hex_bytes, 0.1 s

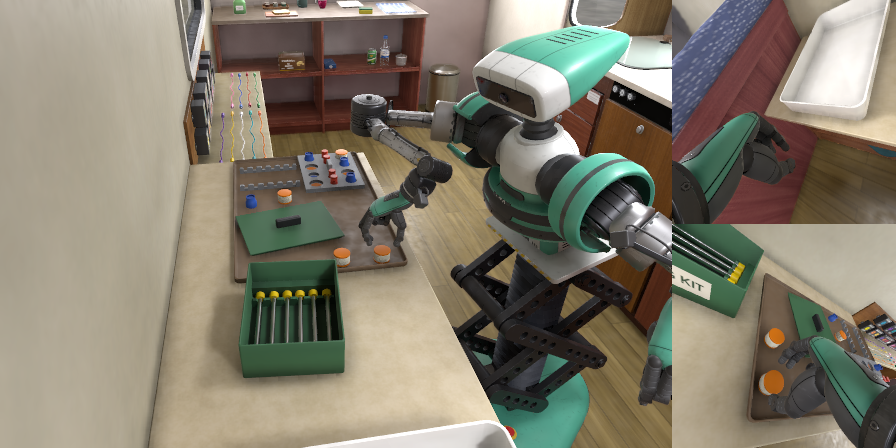R 115 716 1043, 1 100 -1, -97 1 23, 49, tips 15 15 124, 24 79 126, 6 79 125, -10 40 66, -22 39 60. L 424 574 476, 0 100 0, 52 0 86, 4, tips 15 -33 124, 16 -61 125, 6 -43 74, -10 -40 66, -21 -39 60. Base. Camera 779, 0 54 84, 100 0 0

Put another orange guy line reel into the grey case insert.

7FF8028148008008007D2800800800800800800800800800800800800800800800800800800800800800F50800800800800800800800800800800800800800800800800800800
